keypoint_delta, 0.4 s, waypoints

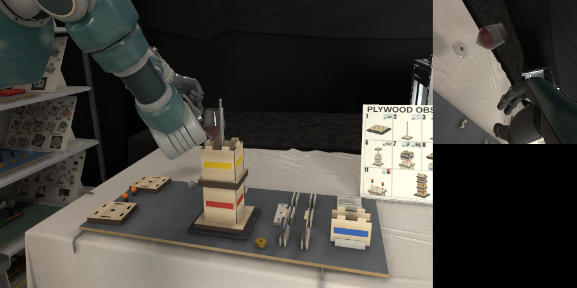R -76 220 1058, 48 87 -13, 38 -7 92, 20, tips 15 29 125, 24 65 125, 7 64 125, -10 40 66, -21 39 59. Base. Camera 498, -1 29 96, 100 5 0

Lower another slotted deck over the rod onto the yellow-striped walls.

R453601517417529533419529542t500500500i500501501m500501500r500500499l501500499 B501501500
